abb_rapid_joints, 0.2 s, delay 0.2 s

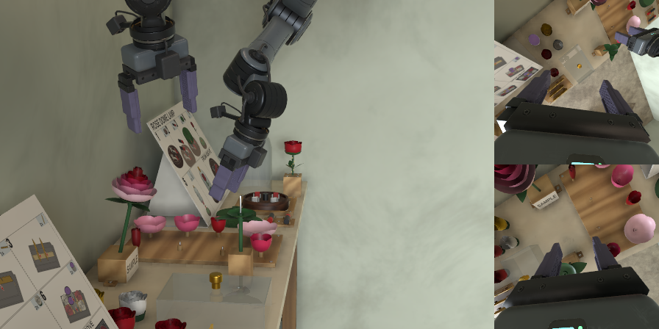R joints 36 45 -92 118 -49 -75 -26, 299 -184 184, 40 -14 -90, -31 -95 0, 59. L joints 75 47 -88 127 -70 -9 -60, 353 106 383, 0 -32 -95, -72 -66 23, 94. Torso joints 685. Base. Camera 65 1270 565, 12 -97 -22, -99 -13 0
T_ROB_R: MoveAbsJ [36.2,45.1,-91.8,117.8,-49.2,-75.5,-25.5], vmax, fine, tool0;
T_ROB_R: g_MoveTo 58.7;
T_ROB_L: MoveAbsJ [75.1,47.4,-88.0,127.2,-70.2,-9.3,-60.1], vmax, fine, tool0;
T_ROB_L: g_MoveTo 94.0;
Set_torso [685.3];
Set_base [0.0,0.0,0.0];

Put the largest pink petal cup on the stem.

T_ROB_R: MoveAbsJ [54.3,54.7,-121.2,114.5,-12.9,-61.3,-45.4], vmax, fine, tool0;
T_ROB_R: g_MoveTo 93.7;
T_ROB_L: MoveAbsJ [75.2,47.4,-88.0,127.3,-70.3,-9.2,-60.0], vmax, fine, tool0;
Set_base [-0.2,0.0,0.0];
